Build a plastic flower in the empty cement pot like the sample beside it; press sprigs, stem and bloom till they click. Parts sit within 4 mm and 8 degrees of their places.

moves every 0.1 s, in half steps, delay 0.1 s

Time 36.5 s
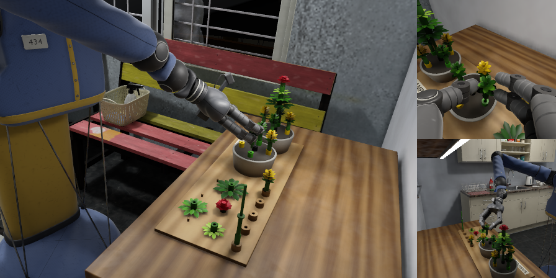C527 R536601467581555519523500403025t500476676i515523677m485523678e399497384

hold
R498500503
R498504503
R498508503499500502500
R499510504
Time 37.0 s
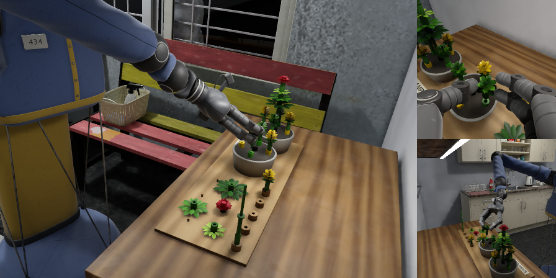C527 R536601468581555519523500403026t500475676i515524678m485523678e399497383

R499510504
R499508502
R499508502
R500508503
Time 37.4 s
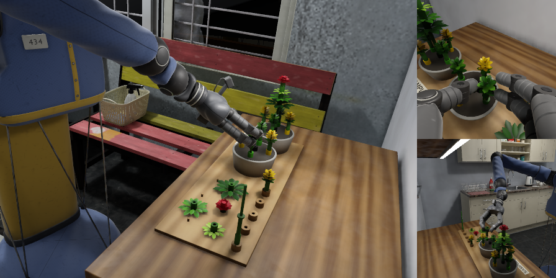C527 R536604468581556519523500403026t500475676i515524678m485523678e400499383

R500506503
hold
hold
Rt500509497i500493498m500494498
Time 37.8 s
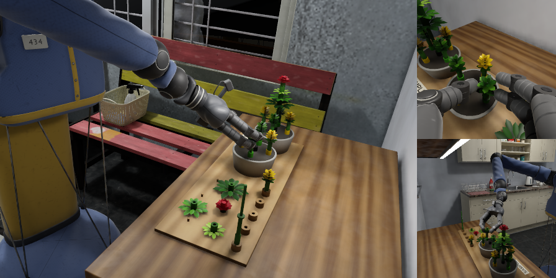C527 R536605468581556519523500403026t500475676i515524678m485523678e400500383

R500500503t500513496i500490497m500490497
R500506503
R499508504t500514495i500489497
R498508503
R499508502e503508500
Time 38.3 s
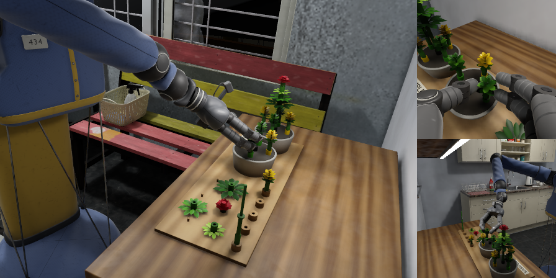C527 R536607468581556519523500403025t500476676i515524678m485523678e401501383

R499512502e504506501
Re504510498
hold
R498510503500500503500
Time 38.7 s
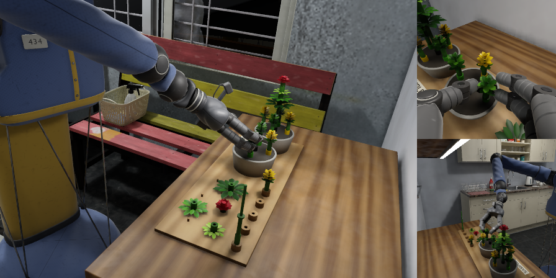C527 R536607468581555519523500403025t500476676i515524678m485523678e401501383

hold
hold
R498504503t500511496i500490497m500491497
R498500503t500504499i500496499m500496499
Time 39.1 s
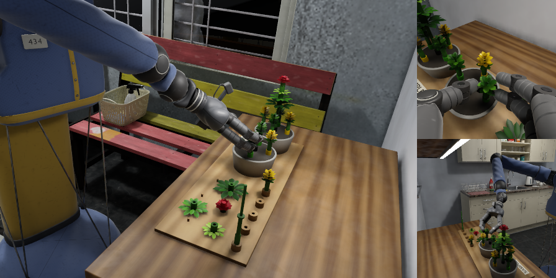C527 R536607468581556519523500403025t500476676i515524678m485523678e401501383

R498500503t500499500i500501500m500501500
R498500503t500498500i500502500m500502500
Rt500497500i500503500m500503500
Rt500497500i500503500m500503500
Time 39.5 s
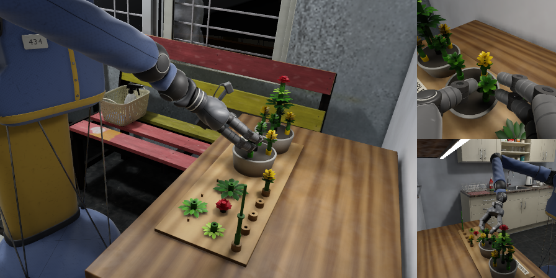C527 R536607468580556519523501403029t500474676i515527678m485525678e401501383

Rt500498500
hold
R500494503t500497500i500503500m500504500
R497480500t500496500
R492464494
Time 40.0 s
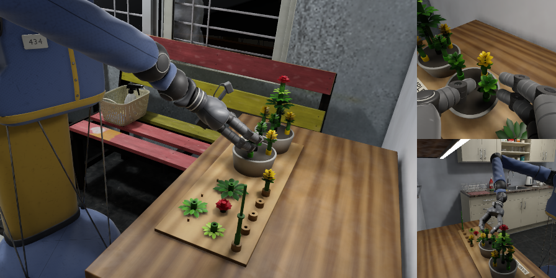C527 R536607468580556519523501403036t500470676i515530678m485529678e401500383

R486454475
R487454453498502499500m500501500e450478481
R497470436500504497500e454490479
R511490429501504498500e465510477
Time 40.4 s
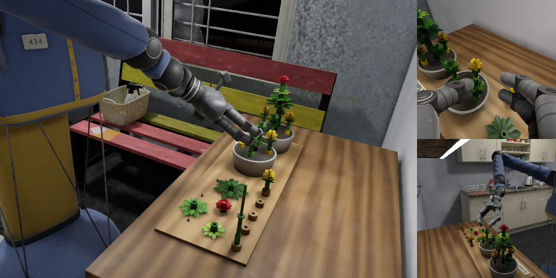C527 R534597460581556518522500402041t500468676i515531678m485531678e393495381

R527524438500504500500
R538550454
R538556471498502499500
R528546481
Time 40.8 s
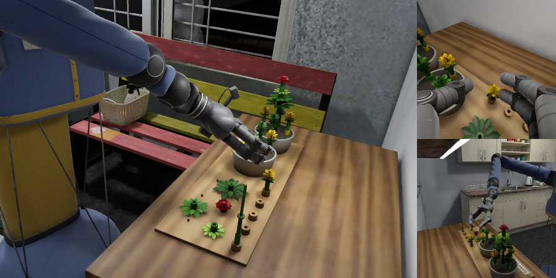C527 R540604446582556517520500402041t500468676i515532678m485531678e390500378

R517530490498502499500
R509516494
R504506498
hold
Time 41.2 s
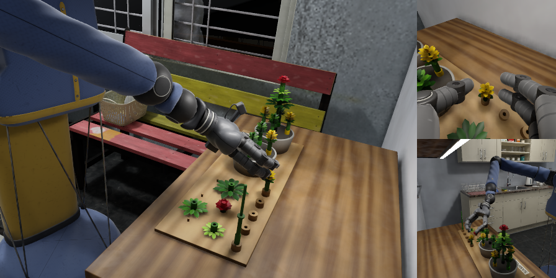C527 R544611443582555515519499402041t500468676i515532678m485531678e394507377

R500498503
hold
R500500503
R506514505
R515528506e523520506
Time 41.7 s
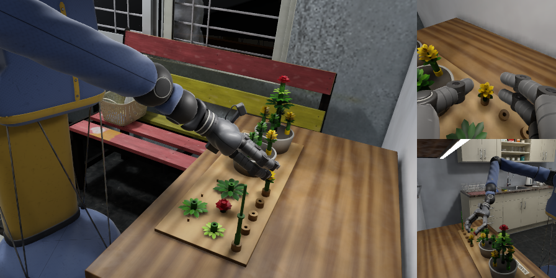C527 R544612443582555515519499402041t500468676i515532678m485531678e394507377

R514534505
R508530506500502500500
R504524505
R500518503500500500500
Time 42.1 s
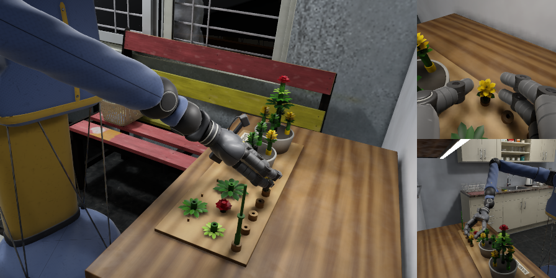C527 R547619444582555515518500402041t500468676i515532678m485531678e398511378

R499508502
hold
hold
R500498503t500504500i500495500m500495500
hold
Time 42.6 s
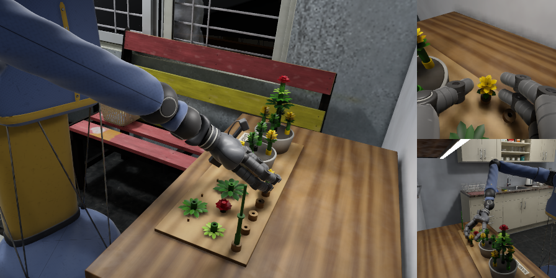C527 R547621444582555515518500402041t500468676i515532678m485531678e399514378

Ri500495500m500495500
Rt500504500i500495500m500495500
Rt500504500i500495500m500495500
Ri500495500m500495500
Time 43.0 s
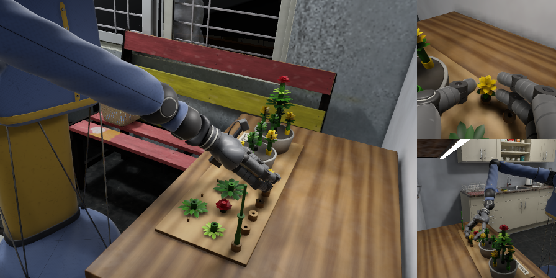C527 R547621444582555515518500402030t500472676i515526678m485525678e399514378

Rt500499500i500499500m500499500
Rt500503499i500498499m500498499
Rt500506498i500496498m500496498
Rt500508497i500495498m500495498
